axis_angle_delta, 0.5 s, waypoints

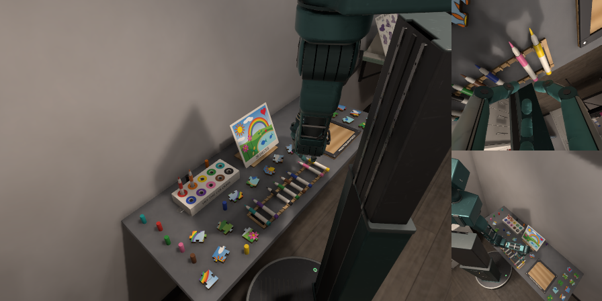R 6 -335 89, -31 28 -91, -92 14 36, 30, tips 0 -24 153, 20 12 153, -20 12 152. Base. Camera 204 564 873, 12 -76 -64, -99 -11 -7

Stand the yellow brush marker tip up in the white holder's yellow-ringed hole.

position: -4.3 -3.1 -3.3; rotation: -0.72 0.48 0.50 0.4; gripper: 3.0; index: 0.0 0.0 0.0; middle: 0.0 0.0 0.0
base: 0.0 0.0 0.0
